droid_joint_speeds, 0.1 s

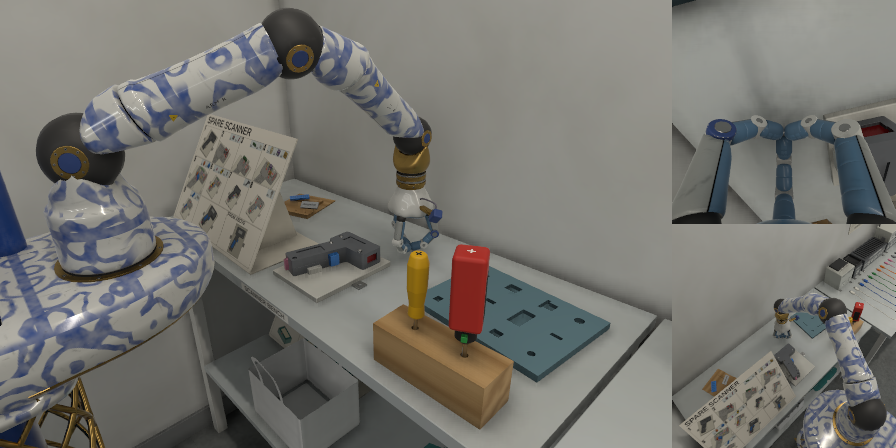R joints 30 62 26 75 -29 49 -132, 607 -140 824, 0 2 -100, -70 71 1, 2, tips 0 -10 132, 8 5 131, -7 4 132. Torso joints 574. Base. Camera -73 -743 1303, 57 71 -42, 77 -64 -5

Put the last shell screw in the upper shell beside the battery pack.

[0.03, -0.16, 0.05, 0.06, 0.04, 0.10, -0.01, 1.00, 0.000, 0.000, 0.000, 0.000, 0.000, 0.000, 0.000, 0.000, 0.000, 0.001, 0.000, 0.000, 0.00]
